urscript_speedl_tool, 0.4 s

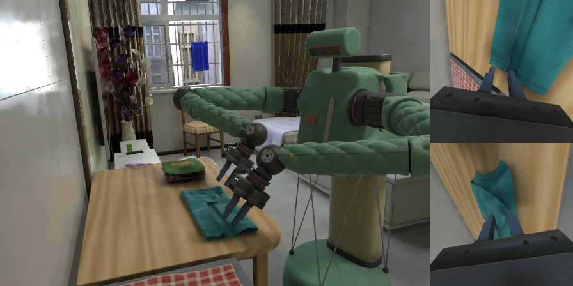R 11 432 1171, -61 77 -19, 74 64 23, 28. L 22 442 879, -61 77 -18, 74 63 23, 28. Camera 493, -1 24 97, 100 5 0

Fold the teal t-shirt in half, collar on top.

speedl(in_tool([-0.015, -0.044, -0.060, -0.31, -0.01, -0.12]), a=5) # right
rq_move(178) # right
speedl(in_tool([0.000, -0.004, -0.071, -0.27, -0.01, -0.12]), a=5) # left
rq_move(178) # left
